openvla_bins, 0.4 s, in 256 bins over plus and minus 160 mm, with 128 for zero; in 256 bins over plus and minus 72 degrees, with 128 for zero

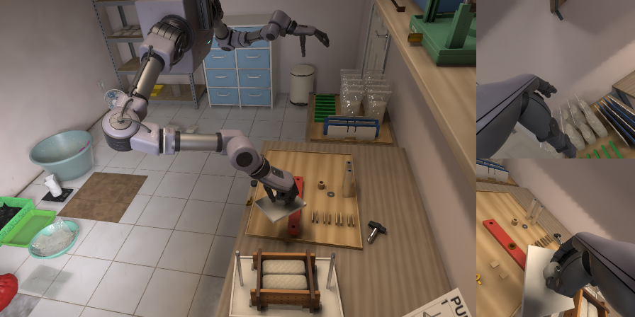R 129 121 966, 8 79 61, 100 -10 -1, 25, tips 15 28 124, 22 68 126, 5 67 125, -12 42 56, -28 40 51. L 368 -521 1498, 49 74 45, -84 28 46, 96, tips 15 12 123, 26 -105 124, 5 -106 125, -16 -106 122, -40 -102 103. Base. Camera 872, -8 -79 -61

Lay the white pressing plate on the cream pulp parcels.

126 188 70 131 155 149 27 128 128 128 128 128 128 128 128 128 128 128 128 128 128 128 128 128 128 128 128 128 255 128 128 128 128 128 128 128 128 128 128 128 128 128 128 128 128 128 128
